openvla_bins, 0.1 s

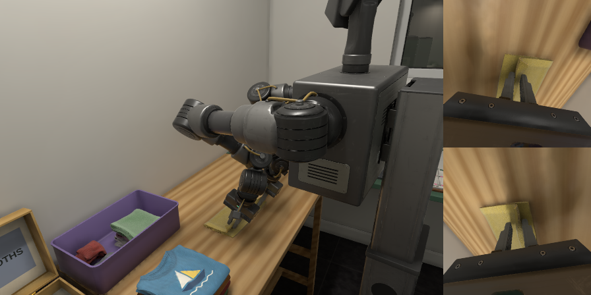R 142 211 1162, -32 79 52, 75 55 -36, 22. L 40 266 1028, -27 76 59, -78 -53 33, 13. Base. Camera 662, -4 -93 -37

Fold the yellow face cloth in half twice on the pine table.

129 128 127 128 129 127 61 129 128 127 127 129 127 56 128 128 128
